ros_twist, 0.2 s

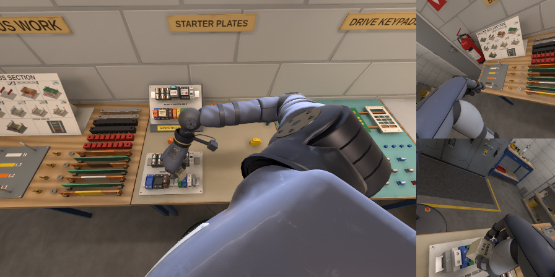R 338 -132 136, 0 0 -100, -14 99 0, 16, tips 15 26 124, 15 68 125, 7 45 62, -10 43 56, -22 42 51. L 494 358 431, 0 0 -100, -100 0 0, 96, tips 15 12 123, 21 -106 124, 4 -106 125, -13 -107 122, -28 -104 102. Base. Head -44 57. Camera 100 -48 728, 39 -37 -84, -69 -72 0

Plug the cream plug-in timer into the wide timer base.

right_twist: {linear: {x: 0.056, y: 0.056, z: 0.017}, angular: {x: 0.00, y: 0.01, z: -0.71}}
right_gripper: {position: 0.001}
right_thumb: {thumb_x: 0.000, thumb_y: 0.000, thumb_z: 0.000}
right_index: {index_x: 0.000, index_y: 0.000, index_z: 0.000}
right_middle: {middle_x: 0.000, middle_y: 0.000, middle_z: 0.000}
right_ring: {ring_x: 0.000, ring_y: 0.000, ring_z: 0.000}
right_little: {little_x: 0.000, little_y: 0.000, little_z: 0.000}
left_twist: {linear: {x: 0.000, y: 0.000, z: 0.000}, angular: {x: 0.00, y: 0.00, z: 0.00}}
left_gripper: {position: 0.096}
left_thumb: {thumb_x: 0.000, thumb_y: 0.000, thumb_z: 0.000}
left_index: {index_x: 0.000, index_y: 0.000, index_z: 0.000}
left_middle: {middle_x: 0.000, middle_y: 0.000, middle_z: 0.000}
left_ring: {ring_x: 0.000, ring_y: 0.000, ring_z: 0.000}
left_little: {little_x: 0.000, little_y: 0.000, little_z: 0.000}
cmd_vel: {linear: {x: 0.000, y: 0.000}, angular: {z: 0.00}}
head: {pan: 0.00, tilt: 0.00}
